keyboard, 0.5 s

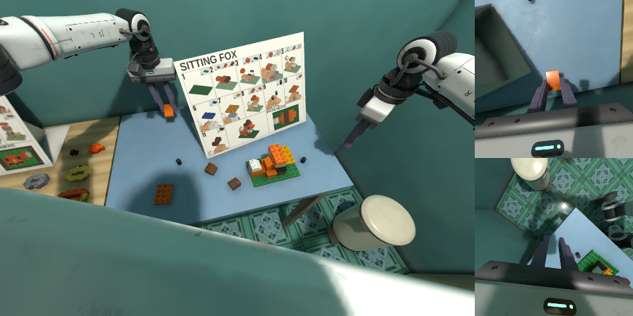R 347 422 336, 0 100 0, -72 0 -70, 26. L -258 441 513, 0 100 1, -99 0 -15, 30. Head 12 57. Camera 510, 0 84 54, 100 0 0

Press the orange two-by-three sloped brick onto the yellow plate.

L> a11 r32 s93 q32 x9
